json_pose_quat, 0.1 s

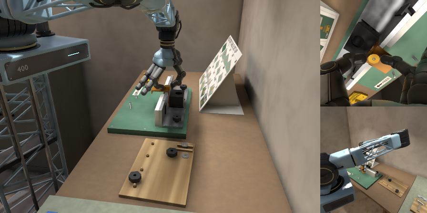R 433 406 110, 0 0 -100, -55 -84 0, 30, tips 0 -28 158, 30 122 159, 0 26 160, -30 123 158. Base. Camera 943 -490 518, -47 77 -44, 86 52 -1
{"arm": {"position": [0.433, 0.406, 0.110], "rotation": [0.002, -0.958, 0.287, 0.000], "gripper": 0.030, "thumb": [0.000, -0.028, 0.158], "index": [0.030, 0.122, 0.159], "middle": [0.000, 0.026, 0.160], "ring": [-0.030, 0.123, 0.158]}, "base": [0.000, 0.000, 0.000]}

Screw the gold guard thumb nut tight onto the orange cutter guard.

{"arm": {"rotation": [0.002, -0.958, 0.286, 0.000], "gripper": 0.028, "thumb": [0.000, -0.026, 0.158], "index": [0.030, 0.125, 0.156], "middle": [0.000, 0.024, 0.160], "ring": [-0.030, 0.125, 0.156]}}
